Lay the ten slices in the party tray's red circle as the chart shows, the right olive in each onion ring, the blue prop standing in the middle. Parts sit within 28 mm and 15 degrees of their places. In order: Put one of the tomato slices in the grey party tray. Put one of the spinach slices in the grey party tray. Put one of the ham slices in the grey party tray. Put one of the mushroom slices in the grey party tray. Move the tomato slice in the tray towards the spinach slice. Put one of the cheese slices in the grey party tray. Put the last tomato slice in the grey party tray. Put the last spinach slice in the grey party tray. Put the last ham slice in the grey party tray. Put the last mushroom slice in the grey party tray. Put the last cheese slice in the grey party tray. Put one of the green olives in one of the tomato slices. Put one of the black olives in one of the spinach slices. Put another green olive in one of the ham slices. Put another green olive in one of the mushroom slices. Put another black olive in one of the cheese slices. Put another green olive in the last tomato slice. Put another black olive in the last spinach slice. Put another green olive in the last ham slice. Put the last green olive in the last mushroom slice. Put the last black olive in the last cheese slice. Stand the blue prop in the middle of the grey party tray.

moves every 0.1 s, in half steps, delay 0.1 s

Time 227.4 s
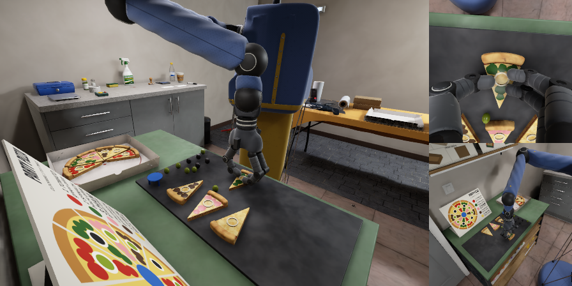C524 R525591392502600498572497431018t500479658i515520660m485520660e433461434

hold
hold
hold
R503498503
hold
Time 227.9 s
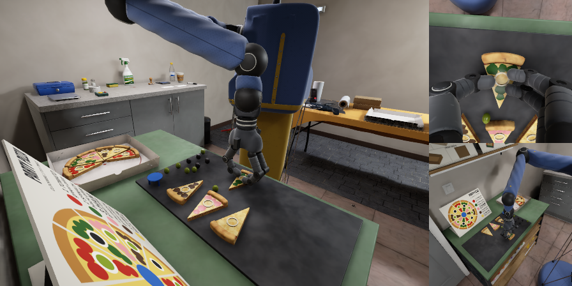C524 R524591392502600498572497431018t500479658i515520660m485519660e433461434

R503494500
R503486500t500502500
R501476501m500497499
R499458504e491474511
R487444507e486460520
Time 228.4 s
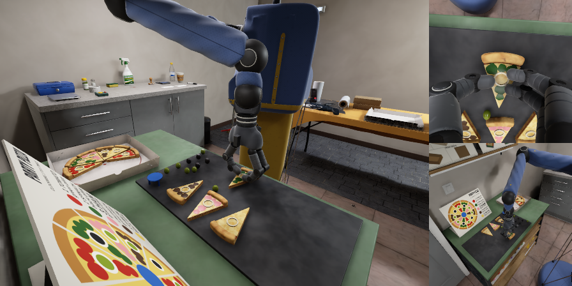C524 R524588393502600498572497431018t500479659i515519660m485518660e433460434

R456442512500504500500
R422452520500508500500
R399472529501514501500e417488573
R391486528501518501500t500503498e419494577
R389496530501520501500e420500581
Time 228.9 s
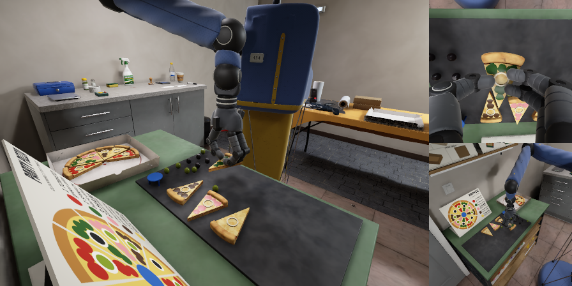C524 R506577398502600498567497426017t500479659i515519660m485518660e420452447

R389498530500520500500e424506585
R389496530500520500500e425508590
R389496530501520501500e431506590
R388498531501520501500e435510591
R388498531501520501500e440512593
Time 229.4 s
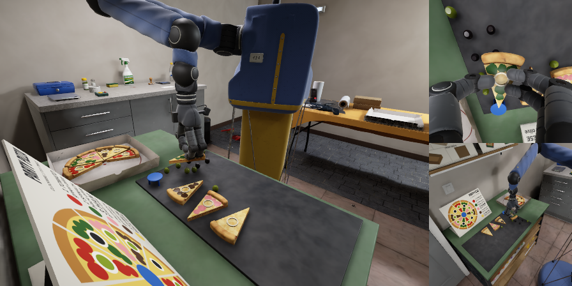C524 R476577405502600498552497415017t500479658i515519660m485518660e400452470

R387496530501520501500e445512593
R388496528501520501500e449510594
R391496528499520501500e455512594
R388498531499522501500e461514591
R388500531501522501500e464516589
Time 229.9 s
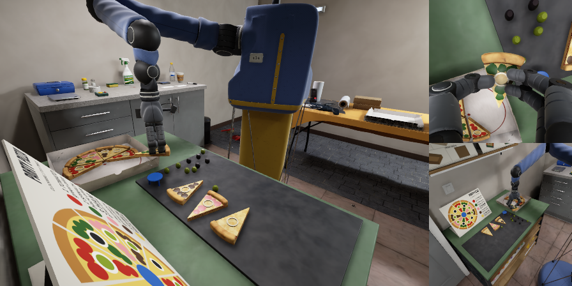C524 R446577414502600497536497407017t500479658i515519660m485518660e386454496

R389502530501520501500t500504498e471518579
R402512526500520503500e475524569
R421520522500520503500e482522551
R446530516500516503500i500497499e490522530
R472532508500512503500
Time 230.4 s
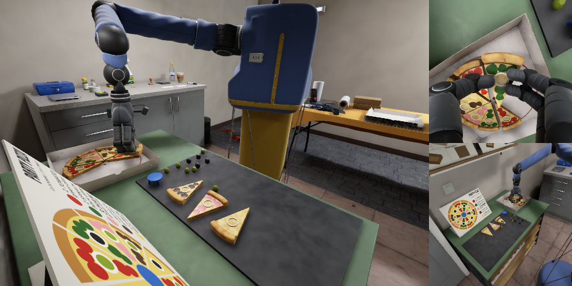C524 R420581421501600498518497402017t500479659i515519660m485518660e379459515

R490520504
R501504501
R504496501500500500500
hold
hold
R503508503
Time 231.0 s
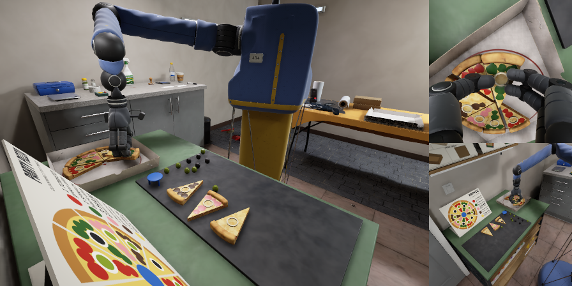C524 R417585421500600498514498401017t500479659i515519660m485518660e379461517

R503518503
R501524501500498500500
R501522501
R501520501499498501500
R501516501
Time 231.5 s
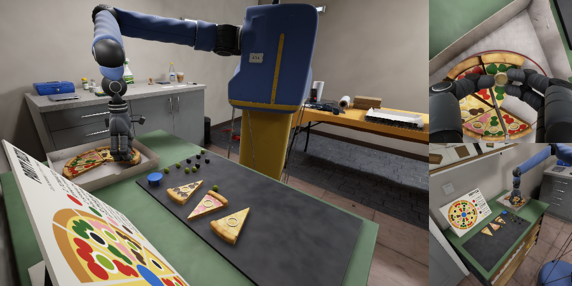C524 R417590422501600498515498401017t500479659i515519660m485518660e379464516

R504508501
hold
hold
hold
R501498501t500502500i500499500m500499500
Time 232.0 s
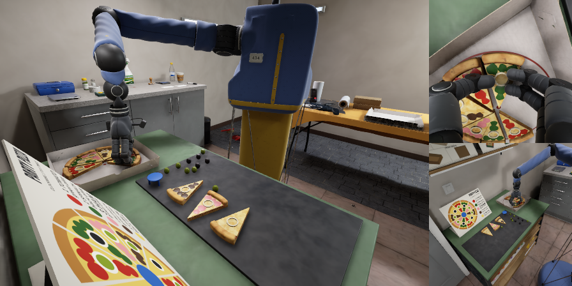C524 R417593422500600498515498401017t500479658i515520660m485518661e378465515

Rt500500501i500499500m500499500
Rt500498500i500502500m500502500
Rt500496500i500503500m500503500
Rt500495500i500505500m500505500
Rt500495500m500505500
Rt500496500i500503500m500504500
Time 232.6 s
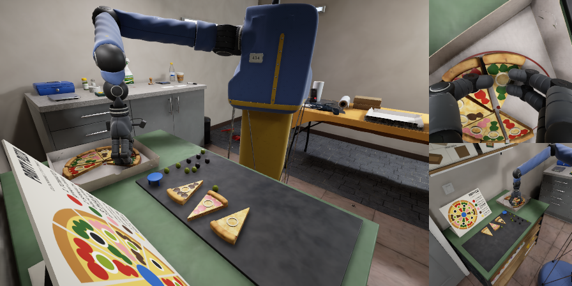C524 R417593422500600498515498401024t500476658i515523660m485522661e378465516

Rt500497500i500502500m500503500
Ri500502500m500503500
hold
R503498500
hold
Rt500499501
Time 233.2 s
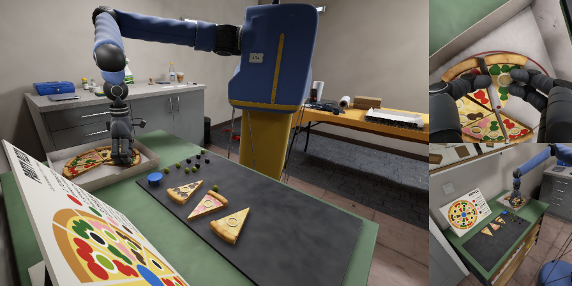C524 R417593422500600497515497401030t500473658i515526660m485525660e378465516

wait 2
R501492501t500495501i500505501m500506500
R501486501i500506501m500507500
R503484500
R504484501t500501500i500503500e501492499
R504488501t500501500
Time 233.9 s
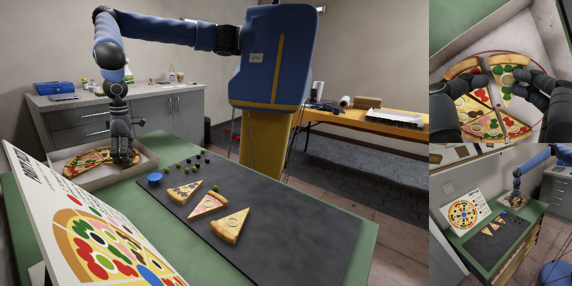C524 R417591422500600497515497401040t500468659i515531660m485531661e378465516

hold
Ri500499500m500499499
R501496501i500498500m500498499
hold
Ri500498500m500497499
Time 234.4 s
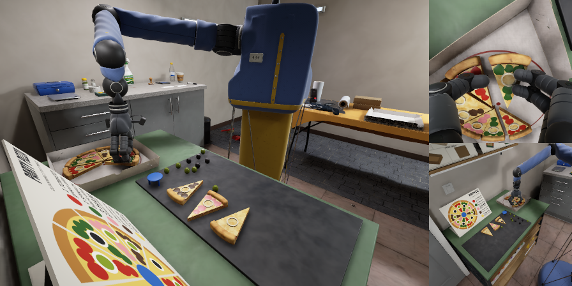C524 R417590422500600497515498401040t500469659i515531660m485531660e379463516

Ri500498500
Ri500498500
Rm500498499
hold
hold
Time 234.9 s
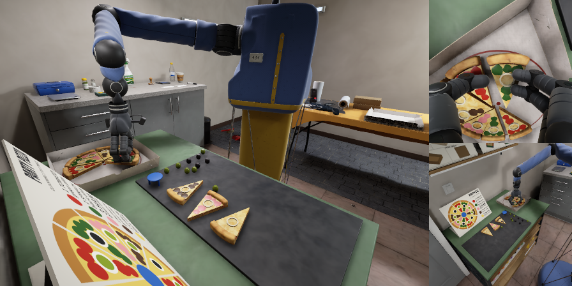C524 R417590422500600497515497401037t500469659i515529660m485529660e378463516

R503500500
R503506500
R503510503
R503510503
Rm500499500
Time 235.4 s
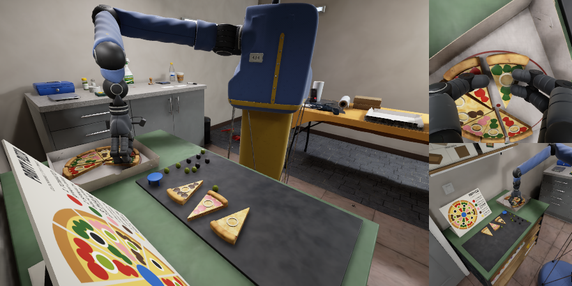C524 R417592422500600498515498401037t500470659i515528660m485529660e378464516

hold
hold
Ri500501501
hold
R501500499
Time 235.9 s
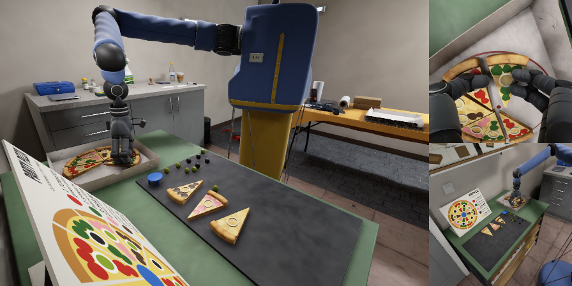C524 R417592422500600498515498401036t500470658i515528660m485528660e378465515

Rt500501500
hold
hold
R503496503i500502501
R501494504m500500499
R503494511t500499501
